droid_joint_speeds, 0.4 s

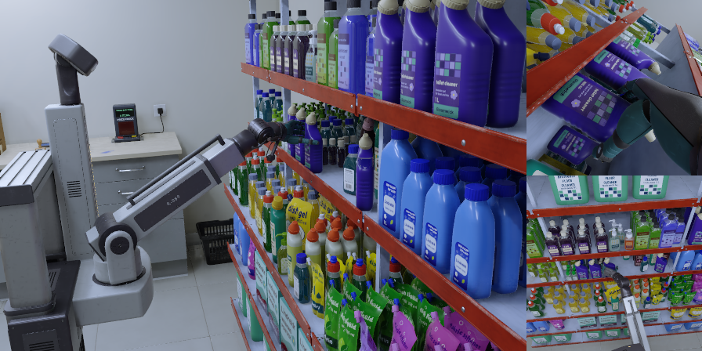R joints -11 118 85 28 -43 -108, 743 181 441, 97 -13 -22, 12 99 -2, 93, tips 15 -11 122, 22 112 114, 4 106 123, -12 106 119, -28 107 95. Torso joints 513. Base. Camera 167 -1565 832, 21 94 -27, 97 -23 -4

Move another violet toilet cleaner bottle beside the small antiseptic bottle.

[0.01, 0.02, -0.009, 0.06, -0.04, -0.05, 0.00, 0.000, 0.000, 0.000, 0.000, 0.000, 0.000, 0.000, 0.000, 0.000, 0.000, 0.000, 0.000, -0.001, -0.009, 0.006, 0.000, 0.000, 0.000, 0.000]
